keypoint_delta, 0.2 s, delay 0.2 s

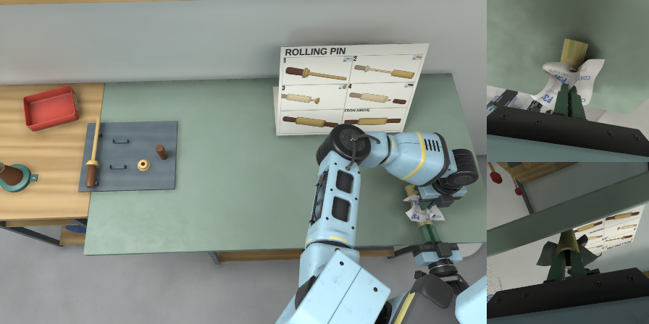R 532 1056 230, -8 18 98, -99 -10 -6, 11. L 531 1030 275, 3 98 -19, 100 -1 7, 3. Base. Camera 1097, 0 93 37, 100 0 0

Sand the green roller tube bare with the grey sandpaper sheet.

R501498500511506500490499500 L497516552503499500494499500 B500500500
